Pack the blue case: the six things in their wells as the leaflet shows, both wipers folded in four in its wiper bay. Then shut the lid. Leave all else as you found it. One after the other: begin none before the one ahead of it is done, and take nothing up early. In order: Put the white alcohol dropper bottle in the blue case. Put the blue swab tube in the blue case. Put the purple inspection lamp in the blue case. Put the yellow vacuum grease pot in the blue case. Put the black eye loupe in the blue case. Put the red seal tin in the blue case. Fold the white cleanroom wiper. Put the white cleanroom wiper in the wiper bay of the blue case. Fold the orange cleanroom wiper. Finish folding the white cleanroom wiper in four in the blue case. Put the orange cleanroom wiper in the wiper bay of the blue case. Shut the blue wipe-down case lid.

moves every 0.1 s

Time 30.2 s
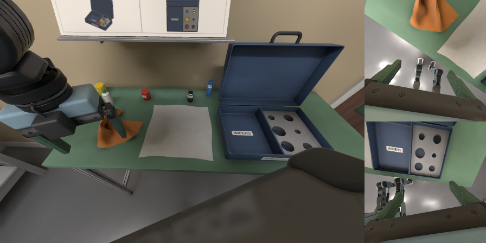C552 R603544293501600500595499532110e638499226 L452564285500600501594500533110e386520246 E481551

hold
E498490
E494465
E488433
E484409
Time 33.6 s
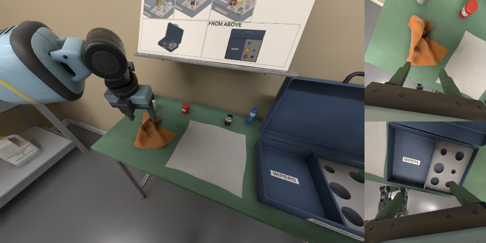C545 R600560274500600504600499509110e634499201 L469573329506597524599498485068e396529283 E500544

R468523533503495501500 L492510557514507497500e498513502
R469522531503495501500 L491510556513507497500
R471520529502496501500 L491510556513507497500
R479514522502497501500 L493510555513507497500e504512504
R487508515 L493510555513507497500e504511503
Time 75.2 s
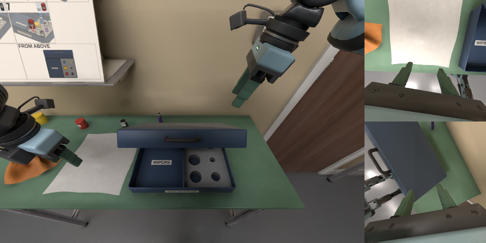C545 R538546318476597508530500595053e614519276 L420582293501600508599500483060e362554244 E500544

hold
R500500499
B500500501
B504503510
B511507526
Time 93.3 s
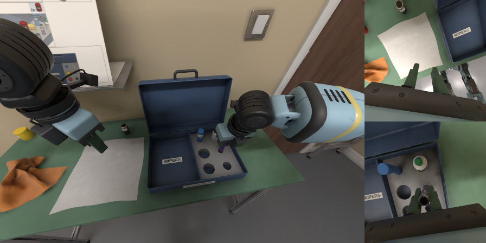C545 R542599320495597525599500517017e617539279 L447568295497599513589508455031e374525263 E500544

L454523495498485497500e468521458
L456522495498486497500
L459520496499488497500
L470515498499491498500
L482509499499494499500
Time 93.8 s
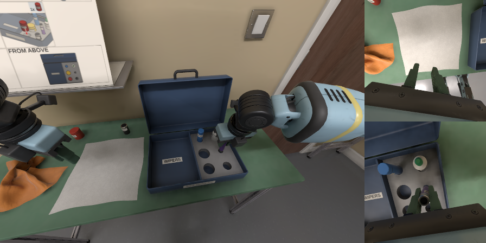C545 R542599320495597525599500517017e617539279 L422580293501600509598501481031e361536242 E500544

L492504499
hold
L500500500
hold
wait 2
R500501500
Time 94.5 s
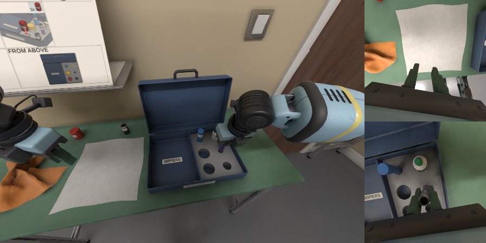C545 R542599320495597525599500517017e616539279 L420581293501600509599500483031e360537239 E500544

R500503501
R500505501
R500505500
R500505500
R500506500
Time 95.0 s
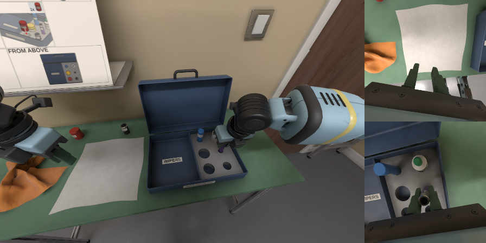C545 R542602320495597525599500517017e616540279 L420581293501600509599500483031e360537239 E500544

R500506500
R500505500
R500505500
R500505500
R500505500
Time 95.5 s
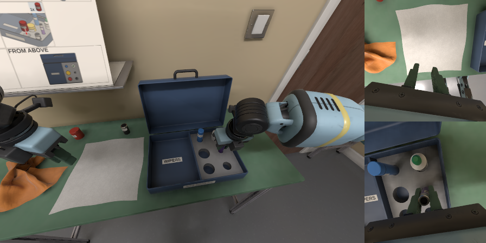C545 R542605320495597525599500517017e616542279 L420581293501600509599500483031e360537240 E500544

R500505500
R500505500
R500505500
R500505500
R500505500e498499501
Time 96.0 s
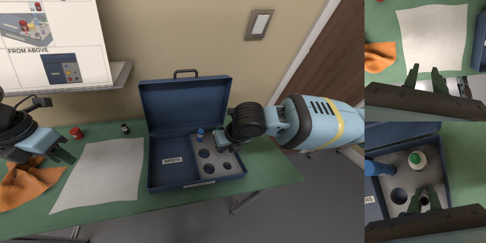C545 R542607320495597525599500517017e616544279 L420581293501600509599500483031e360537240 E500544

R500504500
hold
hold
R500500501500500500500
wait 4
R500500500
hold
hold
hold
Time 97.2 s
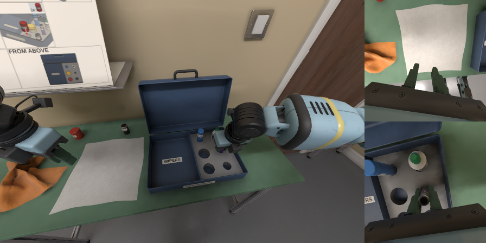C545 R542608320496597526599500517017e616543280 L420581293501600509599500483031e360537240 E500544

R500500500500500500512 L486503505502499500540
R500499500 L471506511505497500540
R500495499 L461509514507496500539
R500490499 L455510517508496500500
R500487499 L451511518508496500500
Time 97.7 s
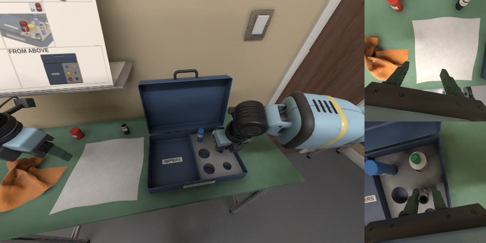C545 R542605320496597526599500517029e616542279 L404585299501598518599502488078e357542228 E500544

R500485499 L450511518508495500500
R501483498 L451510518509495500500
R501481498 L451510519509495500500
R500481498 L451510519508495500500
R503481498 L451510519508495500500
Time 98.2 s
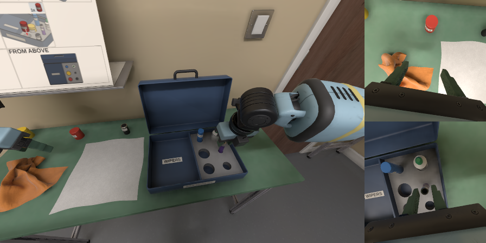C545 R543596319496596526599500517029e617538278 L376591309499595532600502498078e355545217 E500544

R516480490498500499500e513488488 L451510519509495501500
R530480480496500499500e525489476 L451510519509495501500
R539484474495500499500e532495468 L451509519509495500500
R543488472494500499500e533499463 L451508520508495500500
R544490472494500499500e530501461 L451508521508495500500
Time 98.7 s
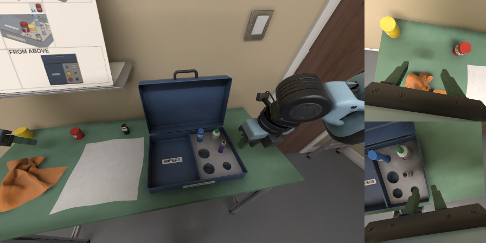C545 R559586308497598519599500517029e630534265 L348596319495589546600502507078e355545216 E500544

R544493472494500499500e530504457 L452509522509496500500
R545493473495500499500 L453508522509495500500
R543494473495500499500 L455507521508495500500
R535495479496500499500 L465505517506496500500
R525497485496500499500 L476504513505497500500
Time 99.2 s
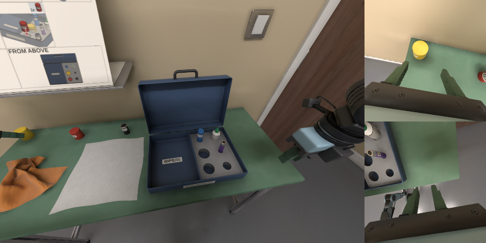C545 R581583293498599510599501517029e643537241 L324600329491581557599500515078e356546226 E500544

R513498492 L488502507
hold
R500500500500500499500 L500500501
hold
L500501502
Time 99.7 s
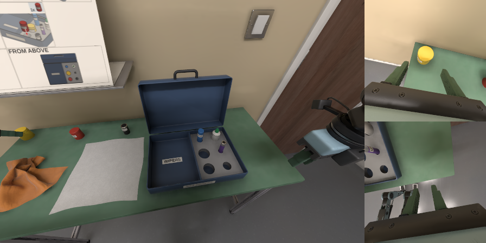C545 R585582291499600508599500517029e644538239 L321601331490580559599500516078e357546228 E500544

L497507510
L494513519
L494515522
L495512520500501501500
L496510518
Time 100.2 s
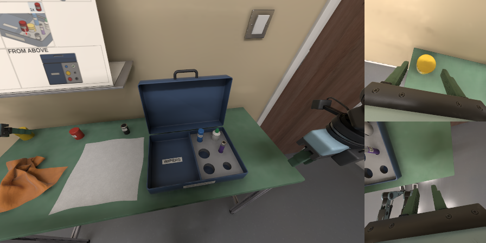C545 R585582291499600508599500517029e644538239 L318607340491580559599500515078e360548240 E500544

L497509516
L498506510
hold
hold
L500499499500499500460
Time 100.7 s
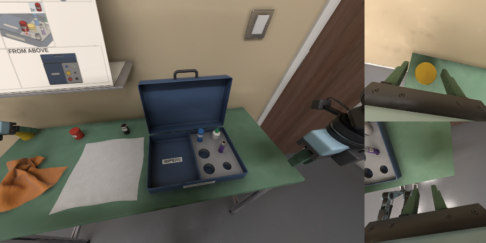C545 R585582291499600508599500517029e644538239 L317610344491580559599500515078e362550247 E500544

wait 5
L500500500500500500493
L500500500500500500504
hold
hold
hold
hold
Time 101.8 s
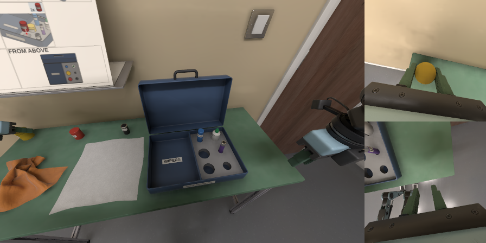C545 R585582291499600508599500517029e644538239 L317609344490580559599500516043e362550246 E500544

L509490498500502500500
L520481495500504500500
L534483490500506500500
L546491486500508499500
L552495485500510499500
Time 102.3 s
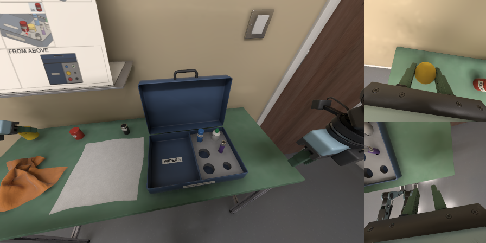C545 R585582291499600508599500517029e644538239 L331603340495580560600501508043e358547234 E500544

L554495486500510500500
L556495486500510500500
L556495486500511499500
L555495487500511499500
L555495489499510499500
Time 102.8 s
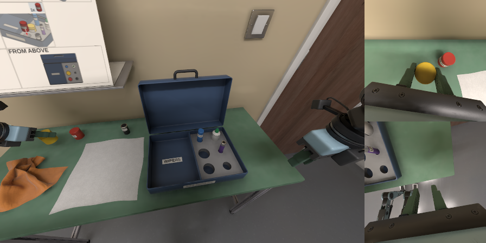C545 R585582291499600508599500517029e644538239 L364600332508580560599500486043e356546223 E500544

L555494490499510500500
L555494490500510500500
L555494491500510499500
L556494492500510499500
L555494493500510500500
